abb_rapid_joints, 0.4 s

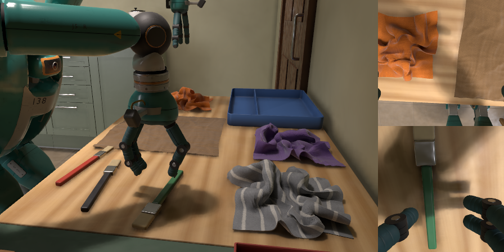R joints 96 78 -68 89 93 -85 -138, 562 -341 56, 0 1 -100, -99 14 0, 48, tips 0 -33 146, 12 32 147, -12 32 147. L joints 159 -16 120 98 -113 -94 44, 509 201 242, 0 0 -100, 0 -100 0, 126, tips 0 75 145, 12 -74 147, -12 -74 147. Torso joints 367. Base. Camera 710 -861 318, -15 93 -32, 99 16 -1
T_ROB_R: MoveAbsJ [96.3,78.0,-67.7,88.8,93.1,-85.0,-138.4], vmax, fine, tool0;
T_ROB_R: g_MoveTo 47.7;
T_ROB_R: Set_thumb [0.0,-33.1,145.7];
T_ROB_R: Set_index [11.5,31.7,146.8];
T_ROB_R: Set_middle [-11.5,31.7,146.9];
T_ROB_L: MoveAbsJ [158.8,-15.8,119.5,98.0,-112.8,-93.6,44.0], vmax, fine, tool0;
T_ROB_L: g_MoveTo 126.1;
T_ROB_L: Set_thumb [0.0,75.1,145.5];
T_ROB_L: Set_index [11.5,-74.1,146.5];
T_ROB_L: Set_middle [-11.5,-74.1,146.5];
Set_torso [367.1];
Set_base [0.0,0.0,0.0];

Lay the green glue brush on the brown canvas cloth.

T_ROB_R: MoveAbsJ [96.4,77.2,-67.5,84.1,93.0,-85.5,-142.5], vmax, fine, tool0;
T_ROB_R: g_MoveTo 49.7;
T_ROB_R: Set_thumb [0.0,-33.8,145.7];
T_ROB_R: Set_index [11.5,33.4,146.8];
T_ROB_R: Set_middle [-11.5,33.5,146.9];
Set_base [-0.1,0.0,0.0];
